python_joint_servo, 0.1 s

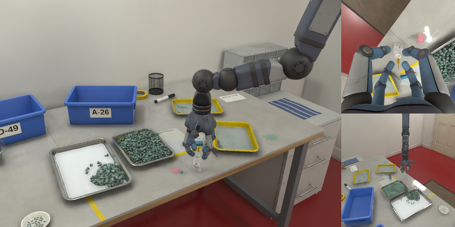R joints -49 7 75 1 -82 52, 222 254 832, 0 0 -100, 100 -7 0, 41, tips 0 -34 147, 24 0 147, 0 24 147, -24 0 147. Torso joints 558. Base. Camera -489 855 1427, 74 -50 -44, -55 -83 2
arm.servo_j([-0.860, 0.130, 1.303, 0.019, -1.431, 0.912])
arm.gripper.move(0.041)
arm.move_thumb(0.000, -0.034, 0.147)
arm.move_index(0.024, 0.000, 0.147)
arm.move_middle(0.000, 0.024, 0.147)
arm.move_ring(-0.024, 0.000, 0.147)
torso.move(0.558)
base.move(0.000, 0.000, 0.000)

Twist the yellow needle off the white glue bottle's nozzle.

arm.gripper.move(0.028)
arm.move_thumb(0.000, -0.023, 0.147)
arm.move_index(0.019, 0.000, 0.146)
arm.move_middle(0.000, 0.019, 0.146)
arm.move_ring(-0.019, 0.000, 0.146)
